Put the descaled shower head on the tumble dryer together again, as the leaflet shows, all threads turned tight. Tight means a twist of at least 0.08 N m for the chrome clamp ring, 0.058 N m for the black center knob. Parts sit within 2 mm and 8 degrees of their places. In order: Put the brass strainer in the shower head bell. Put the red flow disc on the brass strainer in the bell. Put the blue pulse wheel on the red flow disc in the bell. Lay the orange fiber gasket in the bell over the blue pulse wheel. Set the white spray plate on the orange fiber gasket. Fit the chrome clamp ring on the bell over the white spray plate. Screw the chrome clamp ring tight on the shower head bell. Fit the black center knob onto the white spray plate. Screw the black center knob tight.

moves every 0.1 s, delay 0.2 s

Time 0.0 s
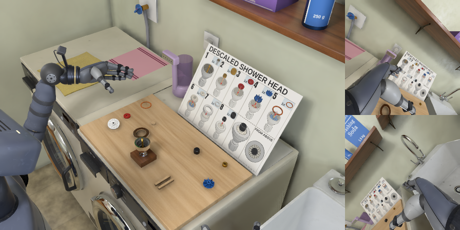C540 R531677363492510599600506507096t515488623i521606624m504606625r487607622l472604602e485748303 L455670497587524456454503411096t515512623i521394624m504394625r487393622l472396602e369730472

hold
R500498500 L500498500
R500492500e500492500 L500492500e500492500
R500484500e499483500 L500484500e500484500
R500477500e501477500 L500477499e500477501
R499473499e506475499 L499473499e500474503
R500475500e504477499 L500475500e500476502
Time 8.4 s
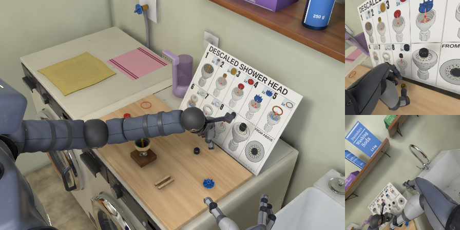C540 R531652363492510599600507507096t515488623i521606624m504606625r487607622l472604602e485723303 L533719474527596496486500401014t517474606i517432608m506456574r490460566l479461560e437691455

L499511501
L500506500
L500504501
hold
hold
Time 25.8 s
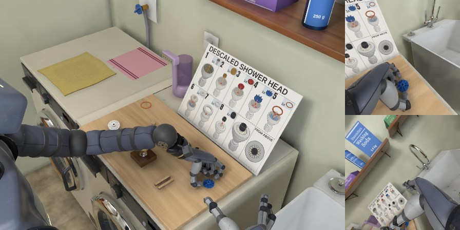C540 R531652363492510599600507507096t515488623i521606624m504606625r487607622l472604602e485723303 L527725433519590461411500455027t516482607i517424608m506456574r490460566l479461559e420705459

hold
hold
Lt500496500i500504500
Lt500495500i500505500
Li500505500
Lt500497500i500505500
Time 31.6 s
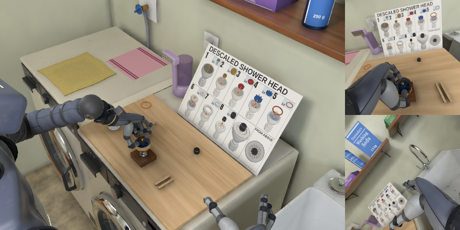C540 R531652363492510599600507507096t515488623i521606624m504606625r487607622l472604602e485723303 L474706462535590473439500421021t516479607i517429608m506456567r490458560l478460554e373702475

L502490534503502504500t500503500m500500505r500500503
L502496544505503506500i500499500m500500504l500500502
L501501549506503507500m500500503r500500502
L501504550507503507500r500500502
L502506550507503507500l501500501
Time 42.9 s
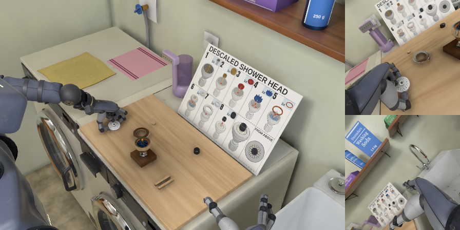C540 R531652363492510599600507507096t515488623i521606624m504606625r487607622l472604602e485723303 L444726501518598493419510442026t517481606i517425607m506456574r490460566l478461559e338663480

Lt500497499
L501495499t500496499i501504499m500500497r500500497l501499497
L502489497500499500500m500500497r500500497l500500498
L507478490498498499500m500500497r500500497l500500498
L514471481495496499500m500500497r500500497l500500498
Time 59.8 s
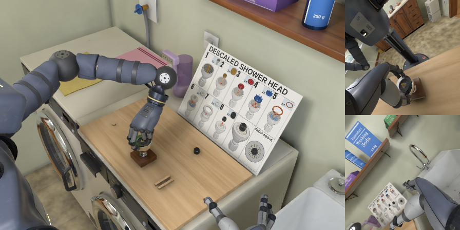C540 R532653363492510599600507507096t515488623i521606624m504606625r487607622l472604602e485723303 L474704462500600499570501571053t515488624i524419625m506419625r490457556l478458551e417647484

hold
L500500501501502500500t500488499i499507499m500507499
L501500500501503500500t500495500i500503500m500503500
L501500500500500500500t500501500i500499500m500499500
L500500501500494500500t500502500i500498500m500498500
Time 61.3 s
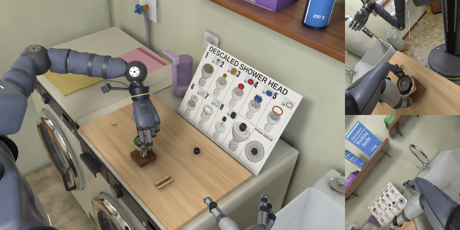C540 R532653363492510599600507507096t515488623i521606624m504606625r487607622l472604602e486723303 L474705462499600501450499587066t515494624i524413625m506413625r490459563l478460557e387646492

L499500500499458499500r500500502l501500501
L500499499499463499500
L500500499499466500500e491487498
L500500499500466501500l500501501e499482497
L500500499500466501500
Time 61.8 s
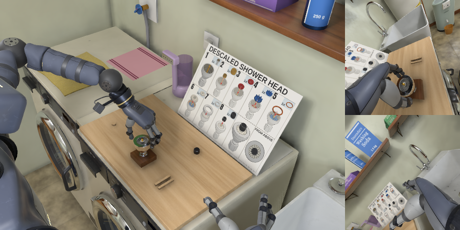C540 R531652363492510599600507507096t515488623i521606624m504606625r487607622l472604602e485723303 L473704462500600500407500536066t515494624i524413625m506413625r490459566l479460559e376641492

L500500499500466500500
L500500500500463500500e514494499
L501500501500459500500
L502499500500455500500
L501500499500451500500e544493494
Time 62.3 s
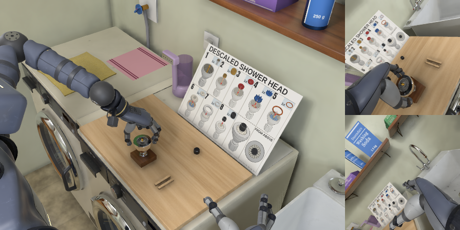C540 R531652363492510599600506507096t515488623i521606624m504606625r487607622l472604602e485723303 L473705462499600500407499464066t515494624i524413625m506413625r490459566l478461560e382635491

L501500500500448500500
L501500500500447500500e554494486
L500501500500447501500
L500500500500447501500e547501483
L500500499500454501500
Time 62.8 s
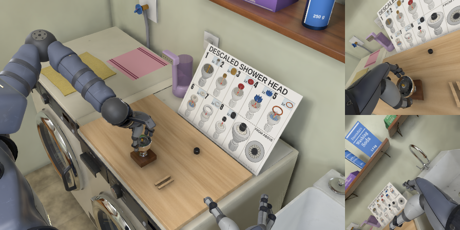C540 R531652363492510599600507507096t515488623i521606624m504606625r487607622l472604602e485723303 L474704462501600500465500406066t515494624i524413625m506413625r490459566l478461560e401632487

L500500499500474501500
L499501499500491501500
hold
hold
L500500500499502500500t500494500i500506500m500505500
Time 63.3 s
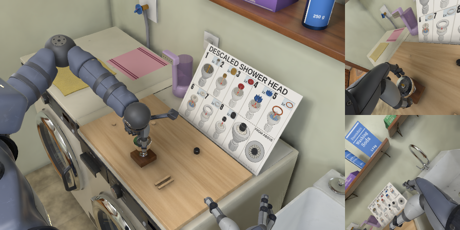C540 R532653363492510599600507507096t515488623i521606624m504606625r487607622l472604602e485723303 L474704462500600501518500402066t515494624i524413625m506413625r490459566l478461560e416634482

L501500500499504500500
L500500500500507500500i500506500m500505500
L499500500500512500500t500495500i500505500m500505500
L500500500500528500500t500498500i500501500m500501500e480495508
L500500500500544500500t500492500i499503500m500503500r500500498l500500499
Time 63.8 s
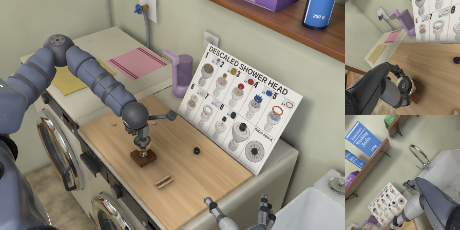C540 R532652363492510599600507507096t515488623i521606624m504606625r487607622l472604602e485723303 L474705462500600500507500400056t515489624i524419625m506418625r490459566l478461560e414633483

L499500500500552500500t501486499i499505500m500505499r500500497l501500497e453499516
L499500500500554500500t501485499i499507500m500506499
L499500500500554500500t501485498i500508499m500508498r500500497l501499497e445505513
L499500501500553499500r500500497l501499497
L499500501500548499500t500485498e459504504
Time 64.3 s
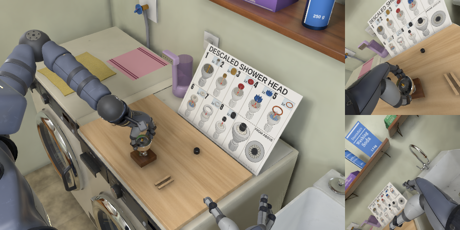C540 R531652363492510599600506507096t515488623i521606624m504606625r487607622l472604602e485723303 L474705462499600500425499434054t515487624i524419625m506418625r490460563l479461557e391634490

L500500501500542500500m500507499r500500497l500500498
L500500501500538500500l500500498e482498500
L500499501499535500500
L500499502499533500500r500499497l500499498
L501500502499532500500e499515503
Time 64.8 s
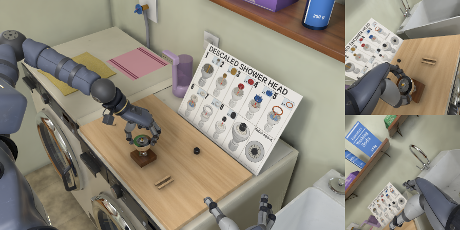C540 R532652363492510599600507507096t515488623i521606624m504606625r487607622l472604602e485723303 L473705462499600501400499507053t515487624i524419625m506418625r490460559l479460553e377634490

L501500501500533499500
L500500501499535500500
L500500501499537500500r499499499l500499499
L501500500500543500500
L501500500500550501500e538509498
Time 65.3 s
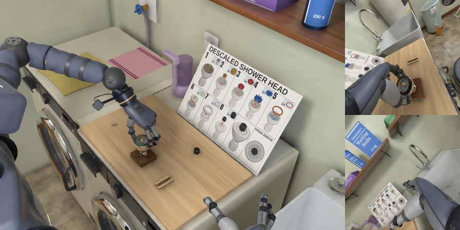C540 R531652363492510599600506507096t515488623i521606624m504606625r487607622l472604602e485723303 L473705462500600501419500559053t515487624i524419625m506418625r490459557l479459552e378640492

L501500500499554501500
L501500500500555501500e548506492
L501500500500555501500
L500500499500554501500e550500485
L500500499500554501500
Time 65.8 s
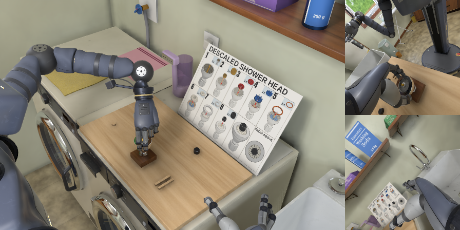C540 R531652363492510599600506507096t515488623i521606624m504606625r487607622l472604602e485723303 L474705462501600500510500599053t515487624i524419625m506418625r490458556l478458551e402646489

L501500500501552501500e540497482
L501500500501535501500
L500499500501514501500
hold
L500500500
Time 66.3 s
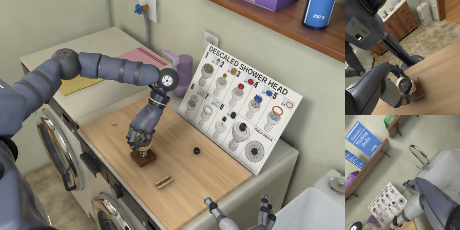C540 R532653363492510599600507507096t515488623i521606624m504606625r487607622l472604602e485723303 L474705462501600500572500569053t515487624i524419625m506418625r490458556l478458551e418646483

Lt500486499r500499499
L500500499500501500500t500494500i499504500m500504500r500499500
L500500500500503500500t500501500i500499500m500499500r500501500
L500500500500501500500t500501500i500498500m500498500r500501500
L500500500500497500500t500502500i500497500m500497500
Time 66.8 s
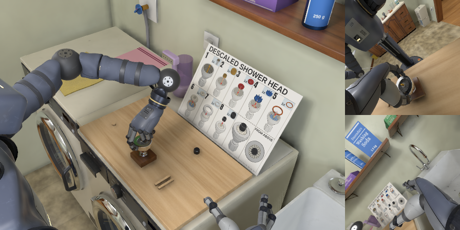C540 R531652363492510599600506507096t515488623i521606624m504606625r487607622l472604602e485723303 L474705462500600500574500567055t515488625i524419625m506418626r490458556l478458551e419646483

L500500500500488500500t500504500i500496500m500496500
L500500500500478500500t500505500i500496500m500496500r500501502l500501502
L499500501500466500500m500498500r500501506l500501503e477499511
L499499500500455500500t500502500r500501505l501503504
L499499500500450500500i499500500l501502505
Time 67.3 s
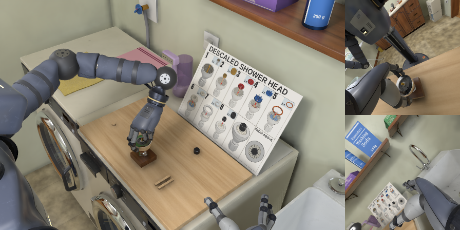C540 R532653363492510599600507507096t515488623i521606624m504606625r487607622l472604602e485723303 L474705462500600500556500583064t515492624i524414625m506413625r490459557l478459552e416646484

L499500500499448500500r500500502l500500503e453499514
L500499500499448499500r500500502l500500503
L500499500500448499500r500500502l500500503e453491507
Re503501499 L499500500500449500500r500500502l501500502
L499499499500452499500r500500502l501500502
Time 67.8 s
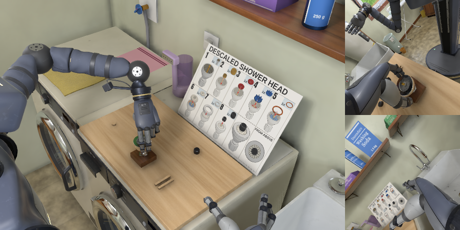C540 R531653363492510599600506507096t515488623i521606624m504606625r487607622l472604602e485723303 L474705462499600501457499591066t515494624i523413625m506413625r490460563l478461558e390644492

L500498499500457499500r500500502
L499500499499463499500r500500502e484484497
L500500499499466500500
L500500499500468500500e494490498
L500500499500468500500e496505501
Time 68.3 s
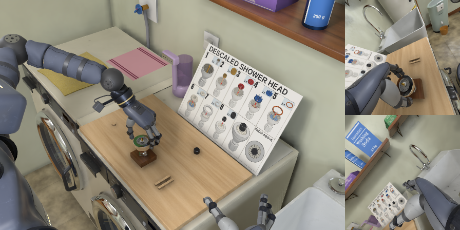C540 R531652363492510599600506507096t515488623i521606624m504606625r487607622l472604602e485723303 L473705462500600500407500535066t515494624i523413625m506413625r490460566l479461560e377636491

L500500500500467500500e499515503
L500500501500465500500e507514502
L501500501500461500500
L502499500500457500500
L502499499500453500500
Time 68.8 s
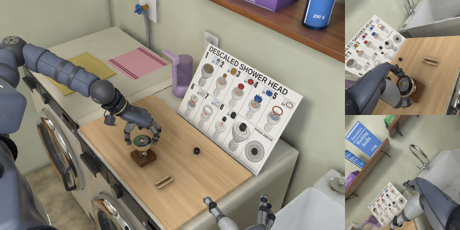C540 R531652363492510599600506507096t515488623i521606624m504606625r487607622l472604602e485723303 L473705462500600500402500480066t515494624i523413625m506413625r490460566l479461560e377640491

L501500499500450500500e549494493
L500501500500448500500
L500500500500447501500e554496486
L500500500500447502500
L501500499500448502500e547489480
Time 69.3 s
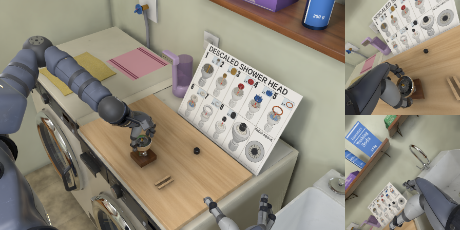C540 R531652363492510599600507507096t515488623i521606624m504606625r487607622l472604602e485723303 L474705462501600499464500407066t515494624i523413625m506413625r490460566l479461560e402638488

L500501499500461501500e534484482
L500499500501482501500
hold
hold
Li500501500m500501500
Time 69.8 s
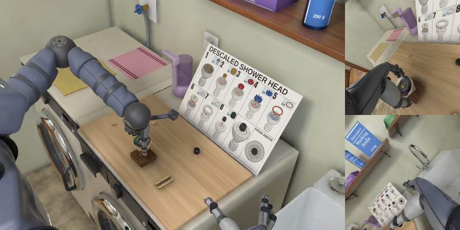C540 R532652363492510599600507507096t515488623i521606624m504606625r487607622l472604602e484723303 L474705462500600500517500401066t515494624i523413625m506413625r490460566l479461560e416634482

L500500500500502500500t500495500i500506500m500505500
L500500499500504500500
L500500500500506500500i500506500m500505500
L500500500500511500500t500496500i500501500m500505500
L500500500500528500500t500501500m500505500e480496508
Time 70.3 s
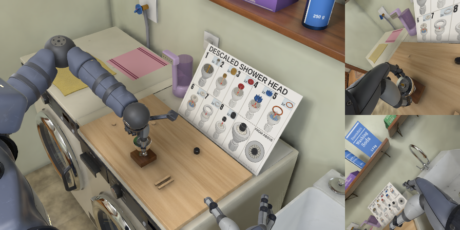C540 R532653363492510599600507507096t515488623i521606624m504606625r487607622l472604602e484723303 L474705462500600500513500401057t515490624i523418625m506417625r490460566l479461560e416634483

L500500500499545500500t500497500i500502500m500501500
L499500500499552500500t501491499i500505500m500503499r500500498l500500498e453499516
L498500500500554499500t501484499i500507500m500506499r500500497
L499500500500554499500l501500497e445505512
L499500500500553500500t500485498i499509499m500508498r500500497
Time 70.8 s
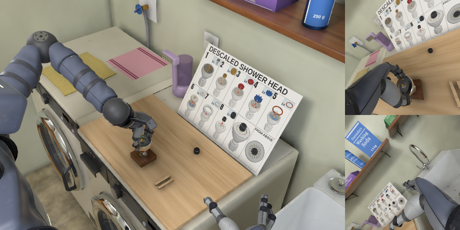C540 R531652363492510599600506507096t515488623i521606624m504606625r487607622l472604602e485723303 L474705462499600500448499415055t515489624i524419625m506419625r490460565l479461559e402633488

L500500501500548499500m500509498r500500497l501499497e459503504
L500500501500542499500
L499500501500538500500r500500497l500500498
L500500501499535500500l500500498e491497499
L500500501499533500500m501508499r500499497l500500498
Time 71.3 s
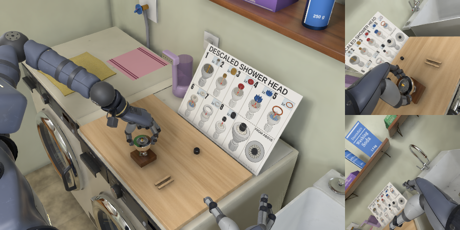C540 R531652363492510599600507507096t515488623i521606624m504606625r487607622l472604602e485723303 L473705462500600501401500487053t516488624i524420625m506419625r490460561l479460555e379635491

L500499502500532500500e500512502
L500500502500533500500r500499498l500499498
L500500501499535500500
L500500501499537501500
L500500501500543501500r500499499l500499499
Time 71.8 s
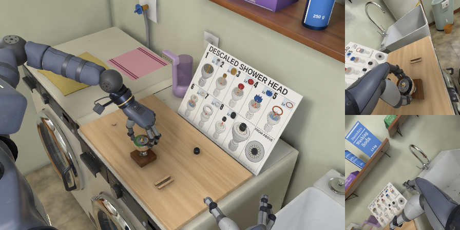C540 R531652363492510599600506507096t515488623i521606624m504606625r487607622l472604602e485723303 L473705462500600501416500554053t516488624i524420625m507419626r490459557l479459552e378640492

L500500500500550501500
L501500500499553501500e546507495
L501500500499554501500r499499499
L500500500500555501500
L500500500501555501500e551500485
